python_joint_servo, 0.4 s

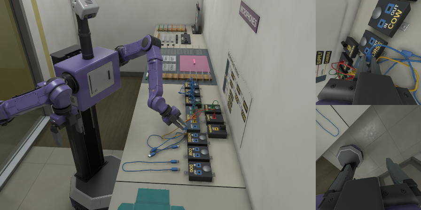R joints 80 98 127 120 -14 -148 86, 346 -429 290, 0 0 -100, 0 -100 0, 94. L joints 123 -3 35 92 -81 -66 67, 610 92 107, 62 35 -71, -47 -56 -68, 15. Torso joints 726. Base. Camera 1071 -911 951, -44 71 -54, 85 53 0
right.servo_j([1.394, 1.703, 2.224, 2.093, -0.247, -2.584, 1.503])
right.gripper.move(0.094)
left.servo_j([2.149, -0.046, 0.618, 1.608, -1.416, -1.160, 1.167])
left.gripper.move(0.015)
torso.move(0.726)
base.move(0.000, 0.000, 0.000)

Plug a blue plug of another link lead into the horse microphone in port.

right.servo_j([1.393, 1.702, 2.226, 2.092, -0.245, -2.587, 1.506])
left.servo_j([2.174, -0.022, 0.587, 1.610, -1.398, -1.083, 1.779])
left.gripper.move(0.000)
